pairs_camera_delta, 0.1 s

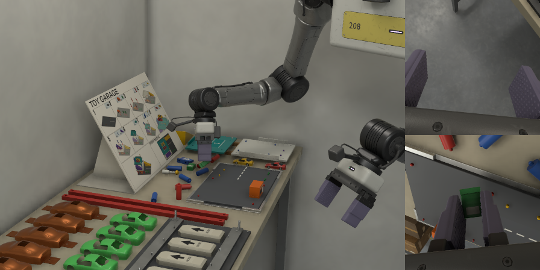R 6 67 1846, 1 100 -2, -6 2 100, 21. L 282 155 1283, -55 83 6, -36 -30 89, 94. Base. Camera 724, 2 -95 -31

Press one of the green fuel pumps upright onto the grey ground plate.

R: position x=+48 y=+3 z=-3 rotation rx=+0.2 ry=+9.2 rz=-13.4 grip=-21 | L: position x=+0 y=+0 z=+0 | base forward=+0 left=+0 turn_left=+0.0
